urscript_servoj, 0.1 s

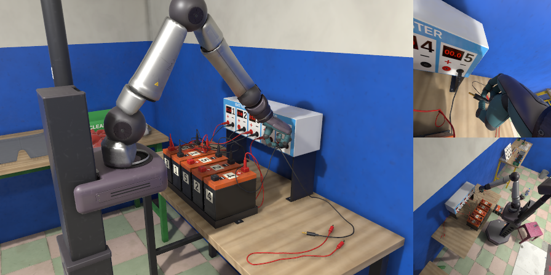R joints 26 33 26 108 -80 21 93, 585 -64 1081, 4 8 -100, 88 -47 0, 0, tips 17 36 105, 19 55 108, 6 45 63, -10 42 56, -22 42 51. Torso joints 829. Base. Camera -216 -892 1502, 49 81 -32, 85 -53 -2
servoj([0.4595, 0.5692, 0.4452, 1.8829, -1.3941, 0.3659, 1.6255])
rq_move(255)
set_thumb([0.017, 0.036, 0.105])
set_index([0.019, 0.055, 0.108])
set_middle([0.006, 0.045, 0.063])
set_ring([-0.010, 0.042, 0.056])
set_little([-0.022, 0.042, 0.051])
set_torso([0.829])
set_base([0.000, 0.000, 0.0000])

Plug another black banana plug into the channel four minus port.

servoj([0.3354, 0.5663, 0.5033, 1.7889, -1.1129, 0.6966, 1.7154])
set_thumb([0.021, 0.057, 0.091])
set_index([0.024, 0.033, 0.090])
set_middle([0.006, 0.044, 0.063])
set_ring([-0.011, 0.042, 0.057])
